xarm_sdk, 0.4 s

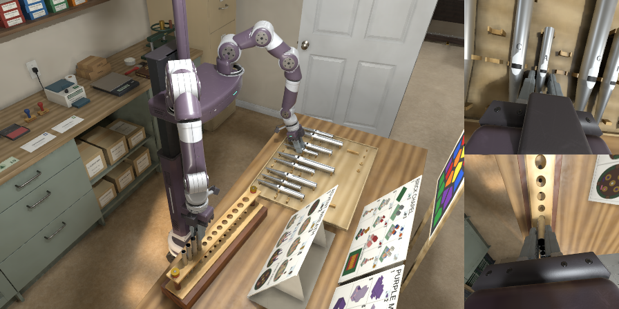R 357 -546 219, 1 -9 -100, 100 6 1, 17. L 422 291 29, 42 0 -91, 1 -100 0, 28. Base. Camera 810 -1109 1147, -38 67 -63, 87 49 0
right.set_servo_cartesian([356.5, -545.5, 219.3, 179.5, 5.4, 93.5])
right.set_gripper_position(154)
left.set_servo_cartesian([422.4, 290.6, 29.2, 179.8, -24.7, 0.5])
left.set_gripper_position(252)
base.move(0.0, 0.0, 0.0)

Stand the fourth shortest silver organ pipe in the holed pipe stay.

right.set_servo_cartesian([356.1, -545.4, 215.0, 179.8, 5.0, 93.5])
right.set_gripper_position(76)
left.set_servo_cartesian([422.6, 290.5, 29.5, 179.8, -24.7, 0.5])
